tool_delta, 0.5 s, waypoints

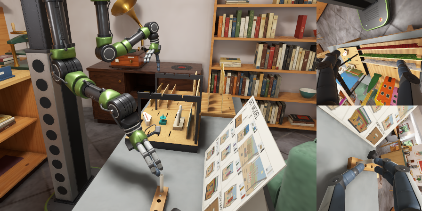R -7 464 611, 50 47 -73, -5 -82 -57, 22, tips 0 -20 146, 12 19 147, -12 19 147. L -35 329 1502, -12 83 -55, 51 52 68, 126, tips 0 75 146, 12 -74 147, -12 -75 147. Base. Camera 529, 0 38 93, 100 0 0

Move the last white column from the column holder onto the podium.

R503507504529500432501t500500500i500500500m500500500 L500500500t500500500i500500500m500500500 B500500500
